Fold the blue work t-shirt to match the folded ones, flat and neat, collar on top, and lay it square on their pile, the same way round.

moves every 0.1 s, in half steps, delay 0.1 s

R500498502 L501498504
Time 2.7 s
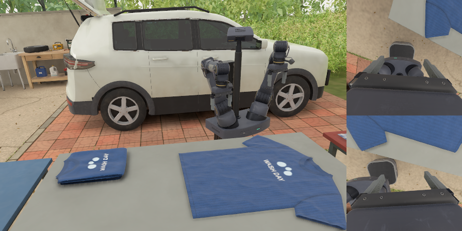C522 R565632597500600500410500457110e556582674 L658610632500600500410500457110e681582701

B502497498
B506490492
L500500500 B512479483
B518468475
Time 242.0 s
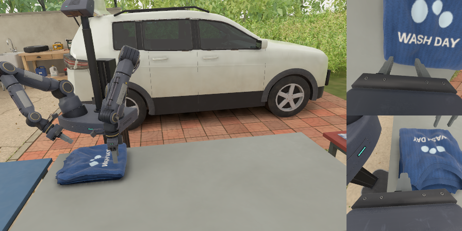C522 R349660560574567506513494401000e265561587 L419665519500600500486500599059e443545561

L493478549
L491480562
L491486568
L491490568
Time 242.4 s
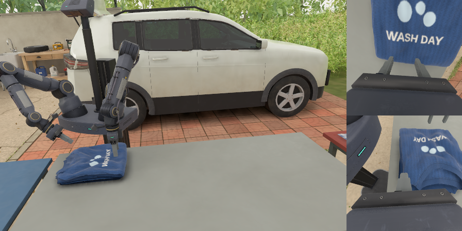C522 R349660560574567506513494401000e265561587 L418661529500600500486500599059e442539568

L491496568
L489502569
L490508571
L489510569
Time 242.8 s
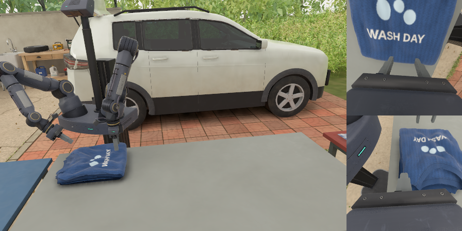C522 R349660560574567506513494401000e265561587 L416661543500600500486500599059e440535575

L491514562
L494516551
L496518531
L497520516e502514476
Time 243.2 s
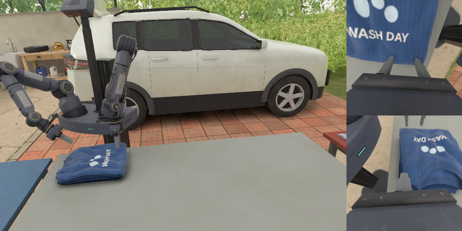C522 R349660560574567506513494401000e265561587 L415664554500600500486500599059e438533576

L499524504
L501526502
L498530501
L499532503
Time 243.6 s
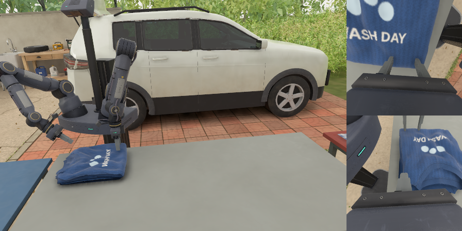C522 R349660560574567506513494401000e265561587 L414669555500600500486500599059e438536570

L501532502
L501526502
L500520500
L501516502
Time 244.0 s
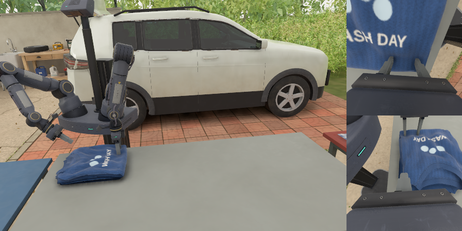C522 R349660560574567506513494401000e265561587 L414675555500600500486500599059e436541562

hold
hold
hold
L501490502
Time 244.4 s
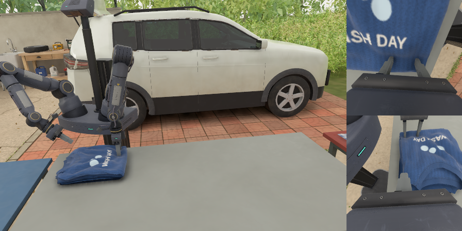C522 R349660560574567506513494401000e265561587 L414677555500600500486500599059e435543559

L500480500
L500468500
L499458503
L501446502
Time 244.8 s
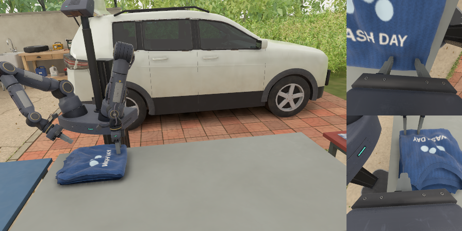C522 R349660560574567506513494401000e265561587 L414672555500600500486500599059e436540564

L503438501
L509442501
L511452501
L511464501
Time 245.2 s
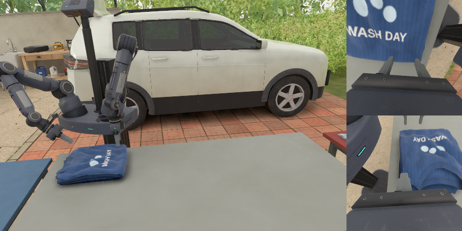C522 R349660560574567506513494401000e265561587 L416661555500600500486500599059e439532579

L508474499
L504486501
hold
hold
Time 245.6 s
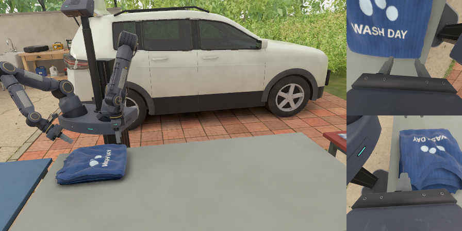C522 R349660560574567506513494401000e265561587 L417656555500600500486500599059e439529586

R504496494501500502510 L505496503
R509492484499500504514 L511492503500500500503
R516488473500500506500 L518490502
R522486465501500510524 L522488503500500500505
R528488457501500515500e567470480 L528484503
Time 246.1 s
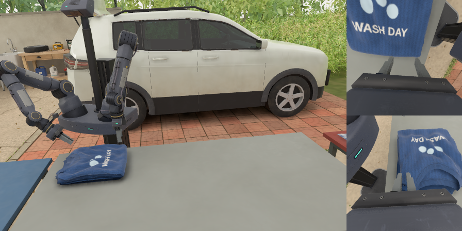C522 R350659557573569506513494401014e269559586 L419655555500600500486500599059e438529589

R530490452501502516515e577472478 L533480504
R533492449501502516500e577478478 L537478504
R532494451501502516515e573486478 L537478504500500500503
R532496451499500517500e573490480 L537478504
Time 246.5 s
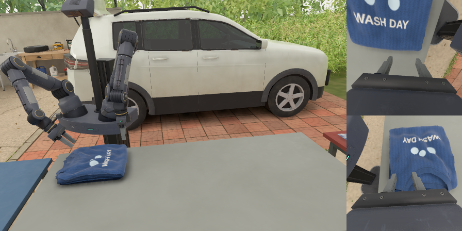C522 R356657547565576506513497401043e283553581 L425652555500600500486500599064e437527595

R533498453499500515504e574494481 L535478503
R535504454501500515500e571504480 L535480503
R537508454500502513500e566512478 L535480505500500500504
R540514455499500511500 L537478504
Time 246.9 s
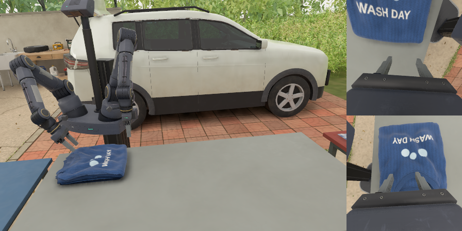C522 R363657537556583507513499401060e298552577 L433647555499600500486500599067e435525601

R537520458499500511500 L535478505
R529526467499500511500 L534480506
R521528476499500511500 L535478505500500500504
R509530489 L535478505
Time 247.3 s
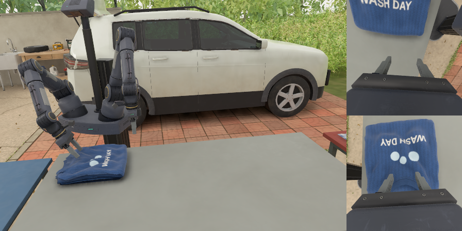C522 R371661528549587507513500401060e310557572 L440643556499600500486500599071e433524605

R501530497 L535478503
R498532501 L533480504
R499532503 L535480505499500498503
R497530503 L537480504
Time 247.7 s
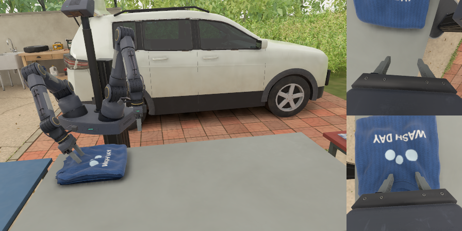C522 R372668526547588507513501401060e314562570 L448639556499600500486499599075e431523607

R497526503 L535478505
R497522503 L531480504
R497514503 L525484504
R498508501 L518488502
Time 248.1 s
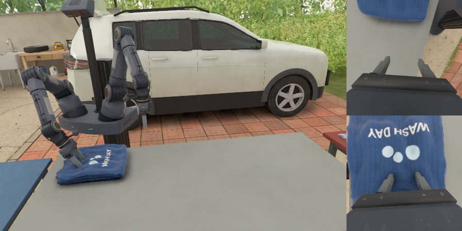C522 R372673526547588507513500401060e314566567 L455635557500600500486500599078e430523608

L511492503500500500503
L508494504
hold
L499498503
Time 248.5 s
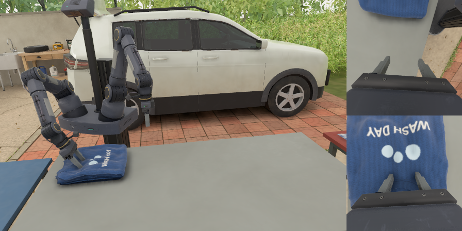C522 R372675526547588507513500401060e314566567 L458634557499600500486500599080e430523608

hold
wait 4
L497498503
hold
hold
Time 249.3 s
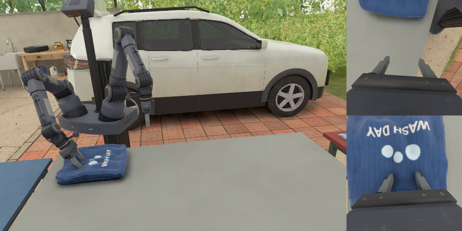C522 R372675526547588507513500401060e314566567 L458634557500600500486499599081e430523608

hold
R499490503
R499478503
R497464503
R497456503
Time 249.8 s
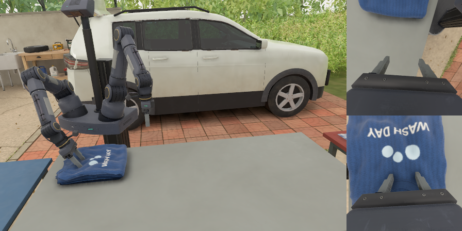C522 R372673526547588507513500401060e313565568 L458634557500600500486499599081e430523608

R494446502
R491442503500500500504e499462523
R478438503
R466442505500500500507
